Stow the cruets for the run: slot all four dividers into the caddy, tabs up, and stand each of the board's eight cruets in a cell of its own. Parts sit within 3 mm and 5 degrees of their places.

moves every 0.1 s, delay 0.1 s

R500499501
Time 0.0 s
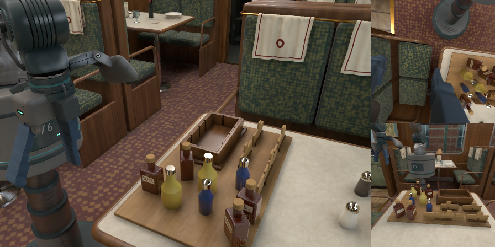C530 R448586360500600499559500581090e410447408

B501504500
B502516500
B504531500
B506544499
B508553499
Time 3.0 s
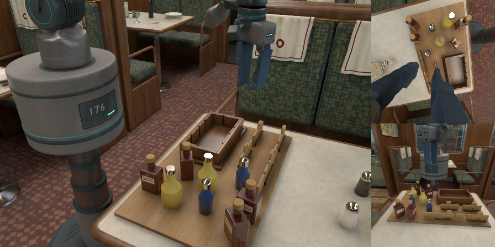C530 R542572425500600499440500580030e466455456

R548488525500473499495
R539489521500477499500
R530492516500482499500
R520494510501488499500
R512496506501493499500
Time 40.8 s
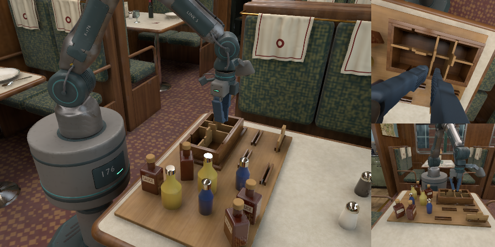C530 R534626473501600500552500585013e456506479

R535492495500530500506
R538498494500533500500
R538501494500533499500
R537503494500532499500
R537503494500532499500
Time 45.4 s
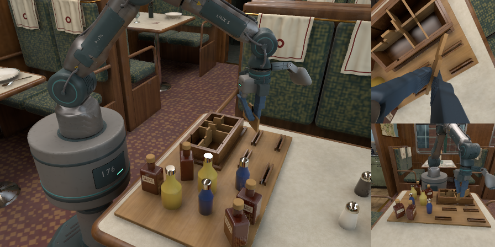C530 R556622463501600499596499528005e471518474

R452492494500465501500
R453494494500465501500
R454498494500467501500
R457504495500469501500
R468514496500477501500
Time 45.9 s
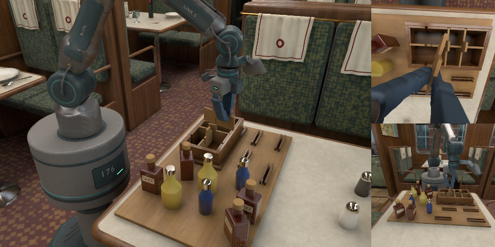C530 R532620459501600499561500579005e452505474

R480521497500486501500
R491521499500494501500
R497515500500498500500
R499506500
R499501500
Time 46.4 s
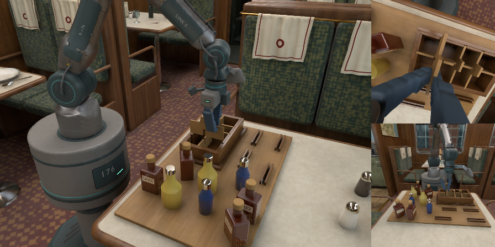C530 R525629458501600499545500589005e451504473

hold
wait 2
R498500499
R498503499501500500500
R498505499
R499505500
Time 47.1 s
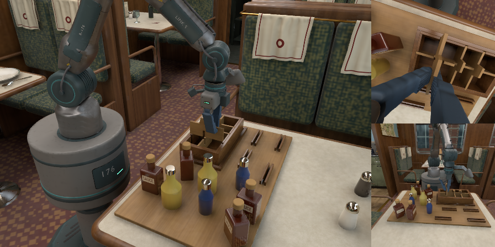C530 R524630458501600500545500589005e452505473

R499504500
R499504500
R499505500
R499505500
R499504500
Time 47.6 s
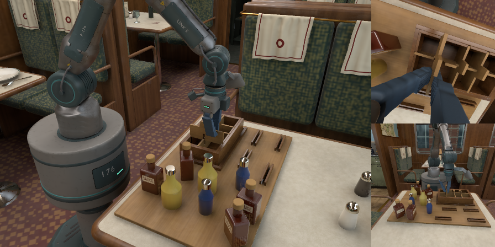C530 R524633458501600500545500589005e454506472

R499504499
R499504499
R499504500
R498504500
R498505500
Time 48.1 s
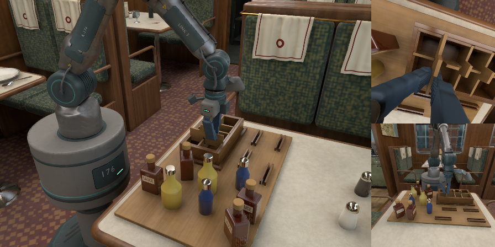C530 R525636458501600500545499589005e455507472

R499505500
R499505500
R499504500
R499504500
R499504500
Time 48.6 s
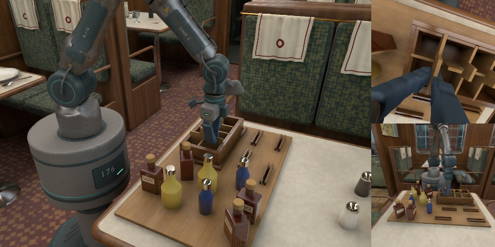C530 R524640458501600500545500589005e457508472

R499505500
R498505500
R498505499
R499504499
R499503500
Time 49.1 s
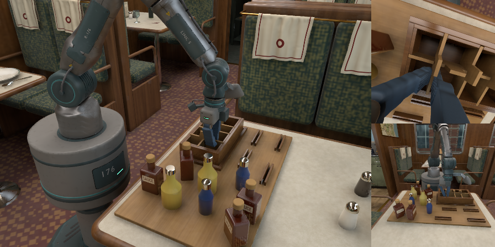C530 R524643458501600500545499589005e459509471

hold
hold
R499500500500500500510
R499500500500500500507
hold
hold
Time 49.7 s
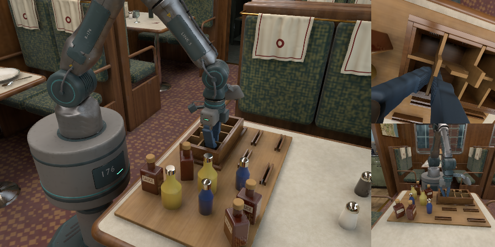C530 R524644458500600500545500589012e460510471

hold
hold
R499493500
R499483501
R499471501
R500460500
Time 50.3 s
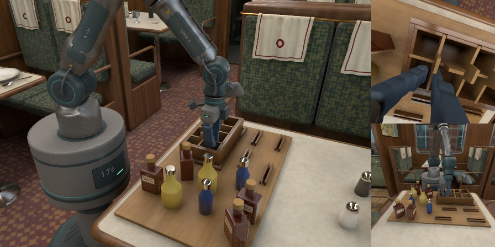C530 R525640458501600500545500589013e458509472

R503457493499500499500
R508462482498500496500
R515472468497500494526
R523482453495500491500
R528489444494499489500
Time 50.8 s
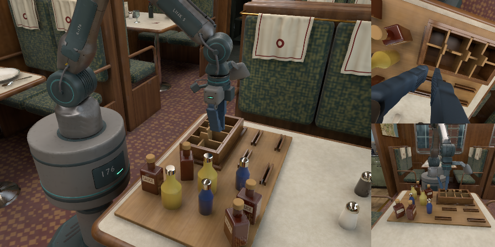C530 R530622449507600497545500589013e449503472

R529493441493499488500
R526496446493499488500
R522499454494500490500
R515502467495500493500
R509506481497500495500
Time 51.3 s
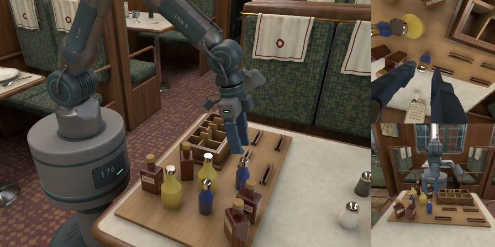C530 R544620422525596487544500590039e452507463

R503507493
R500503498
hold
hold
hold
R499502500
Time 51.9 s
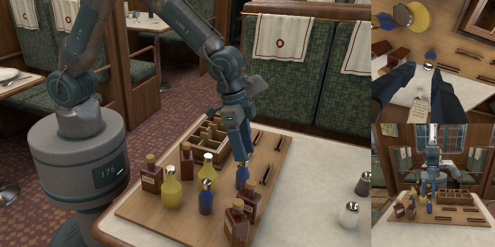C530 R545622418528595486544500590039e454508460

R499506500
R499510500
R499512500
R499512499
R498511499
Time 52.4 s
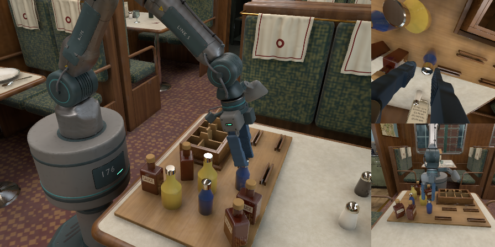C530 R545627418528595486544500590039e456509460

R498508500
R498504500500500500477
R499501500
R499499499
R499499499
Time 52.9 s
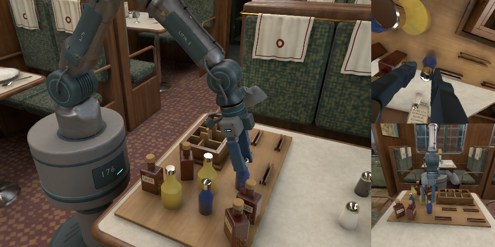C530 R545630418528595486544500590029e457511459

hold
hold
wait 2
R498490502
R495481505
R487469515499498500500
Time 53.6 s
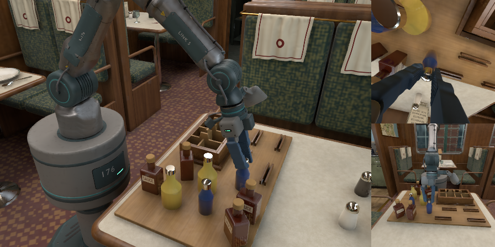C530 R545629418528595486544500590024e457510459

R479463526500496500500
R471465538500494500500
R466473543500493500500
R463480547500493500500
R462483548501493500500
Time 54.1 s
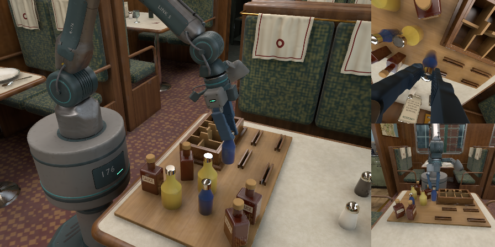C530 R533614433530595487537501593024e439500469

R462486548501493501500
R464488545501493501500
R469491539501494501500
R475495531501495501500
R484501520
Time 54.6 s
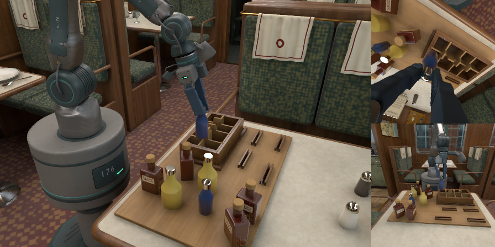C530 R515607456531595491526501597024e417494480

R492505510501498500500
R497504504
R498500501500500500500
hold
hold
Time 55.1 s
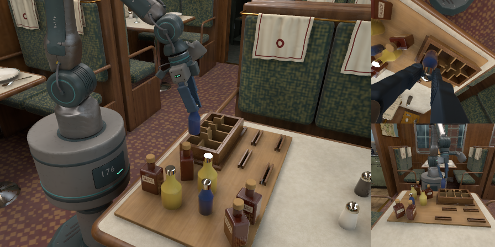C530 R511608461531595492522500597024e413494481

R499503500501500500500
R499507500502500501500
R499511499
R499514500
R499520500
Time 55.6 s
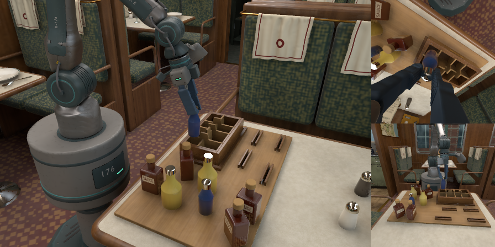C530 R511611461530595494523499597024e416494480

R499524500
R499525500
R499523500
R499518500
R498513500
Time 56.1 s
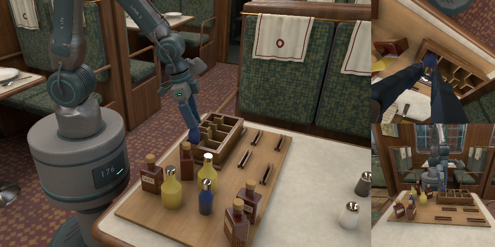C530 R511624461530595494522499597024e425495478

R498508500
R499504500
hold
hold
R499499500
hold
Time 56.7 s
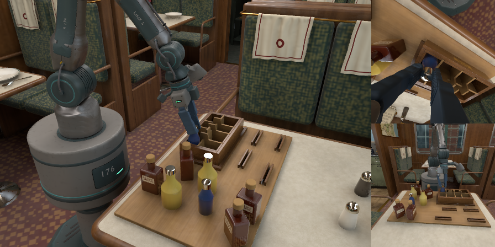C530 R510628461530595494522499597024e428496478

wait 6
R499499500500500500510
R499499500500500500507
hold
hold
R499496500
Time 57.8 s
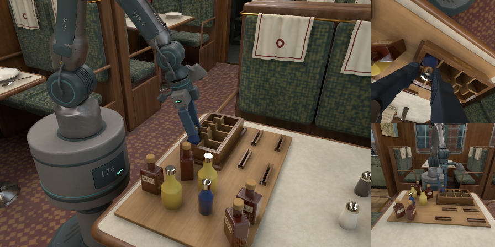C530 R510628461530595494522499597031e428496478

R499488501
R500478501
R501467500
R503463494
R509468478500502499500
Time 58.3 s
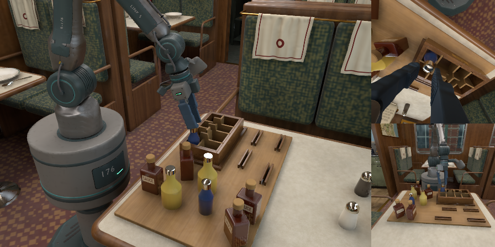C530 R511620461530595494522499597031e422495479

R516479462500503499508
R523491448499503499500
R526499442499503499500
R527503439499504499500
R527504439498504499500
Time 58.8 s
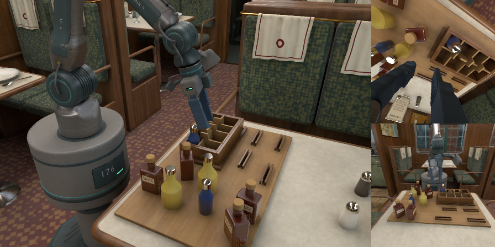C530 R521611441531595493526499596039e427496474

R527505439498504499500
R527505439498504498500
R527505439498505498500
R526505442498504499500
R523506449498503499500
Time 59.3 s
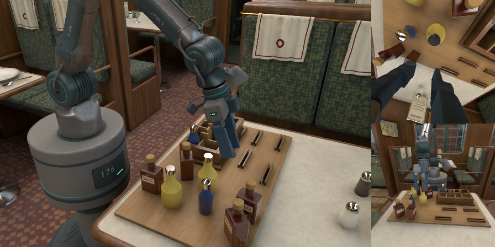C530 R535614409532594489533500594039e445504458

R518507459498503499500
R511508475
R505508489499501499500
R501505497
hold
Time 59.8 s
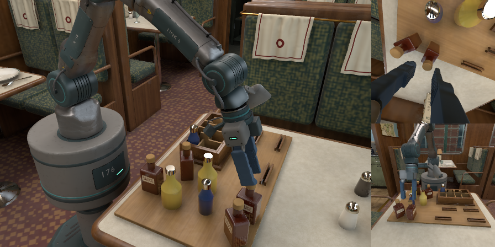C530 R544618390532594487537501593039e454512448

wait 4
R500499501
hold
R500499501
hold
hold
hold
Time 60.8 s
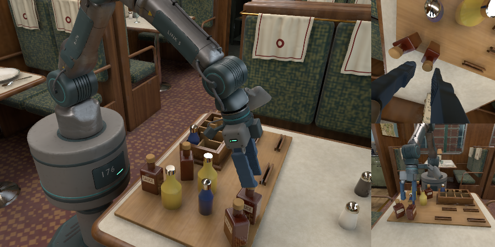C530 R544619390532594486537501593039e455513448

R499501501
R499504500
R499507500
R499509500
R499510500
R499509499
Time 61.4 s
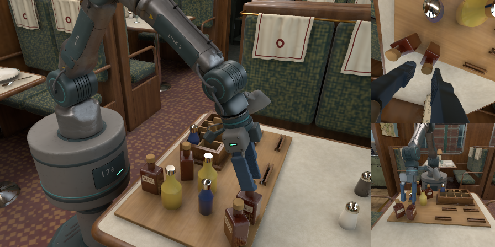C530 R544622390532594486537501593039e456514447

R498506499
R498503500500500500477
R499500500
hold
R499499500
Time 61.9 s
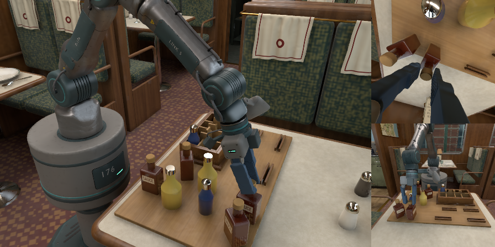C530 R544626390532594486537501593024e457515446

hold
R499499500500500500492
hold
hold
hold
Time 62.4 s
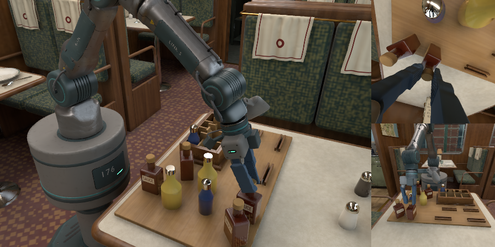C530 R544626390532594487537500593024e457515446

R499489502
R499479507
R498468523499499499500
R496465540499498500500
R495468555500498500500
R495477562500498500500
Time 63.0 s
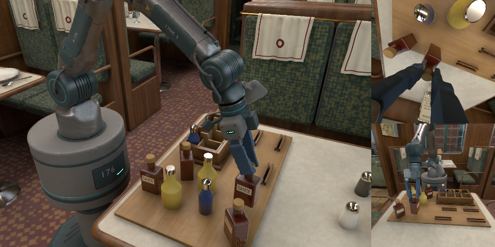C530 R543615399533593486536501593024e451509453

R495485566501497500500
R495489567501497500500
R495490567501497500500
R495490567500497500500
R494490566
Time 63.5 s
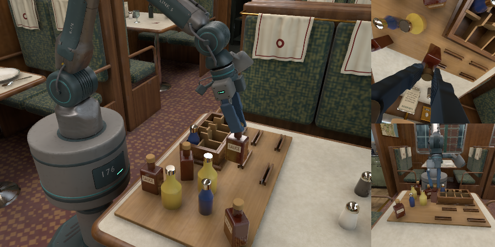C530 R541607432533593488532501595024e440500469

R494490566501497500500
R495490566
R495491563501497500500
R495493556
R496496545501498500500
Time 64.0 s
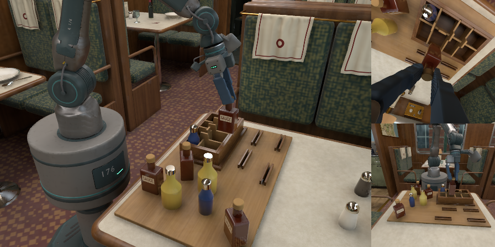C530 R538603467534593489528501596024e432497480

R497501529
R498505515
R499505506
R499501502500499500500
hold
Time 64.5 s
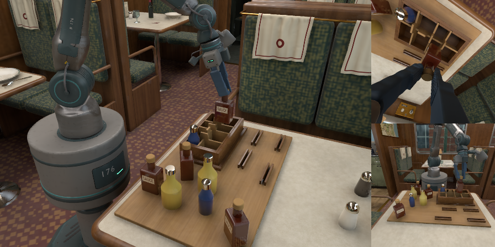C530 R537604481534593490527500596024e432497483

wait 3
R499498499
hold
hold
R498497499
hold
hold
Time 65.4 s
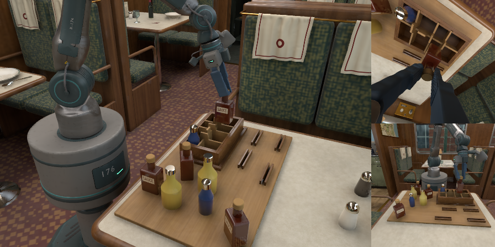C530 R537604481534594491526500597024e432497483

R498501500
R498504499501499500500
R498509499
R499514499
R498520500
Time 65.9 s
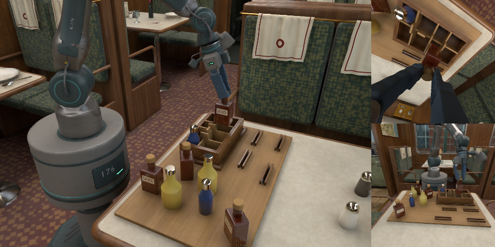C530 R537606481534594492525499597024e433497483

R498523500
R499523500
R499522500
R498518500
R498513499
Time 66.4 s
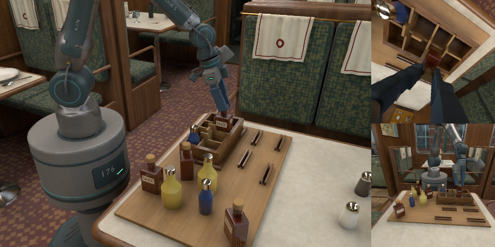C530 R537619481534594492525499597024e440499483

R498507499
R499503500
R499500500
hold
hold
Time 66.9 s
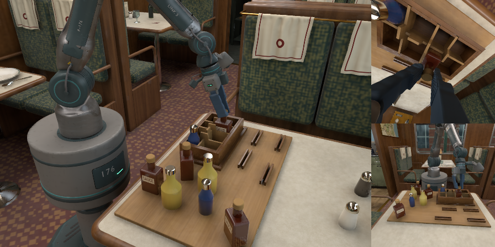C530 R537624481534594492525500597024e443500483

R499498500
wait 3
R499499500500500500510
R499499500500500500507
hold
hold
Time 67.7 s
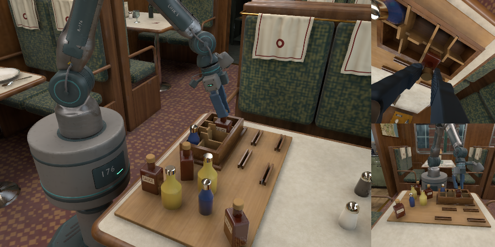C530 R537624481534594492525500597033e443500483

R498496500
R499488501
R499480501
R498474499
R496473492500501500500
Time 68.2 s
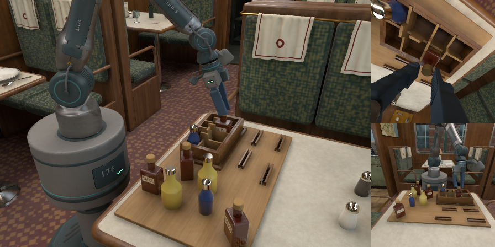C530 R537620481534594492525500597031e440499483

R493478477500503500500
R489487462500505500508
R486495450500507501500
R484498444500508501500
R483499442500508501500
